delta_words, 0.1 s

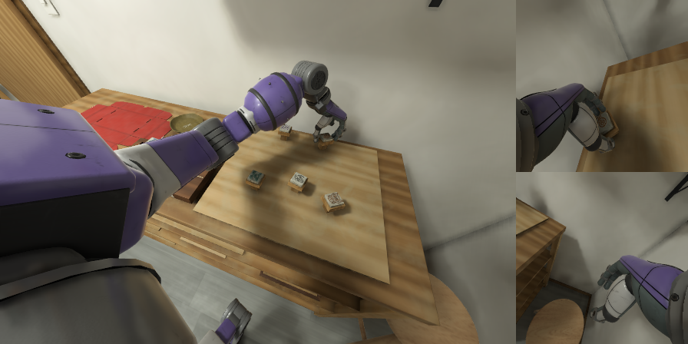R 570 278 15, 0 100 0, 52 0 86, 46, tips 15 16 124, 23 77 125, 6 77 125, -10 40 66. L 231 372 464, 0 100 0, -97 0 -25, 54, tips 15 -12 124, 24 -81 126, 6 -82 126, -10 -41 66. Base. Head 41 50. Camera 1230, 0 77 64, 100 0 0

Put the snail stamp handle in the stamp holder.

R right 0 tipaway 0 open 1t500500500i500499500m500499500r500500500 L right 0 close 2t500498500i500503500m500503500r500500499 B500500500
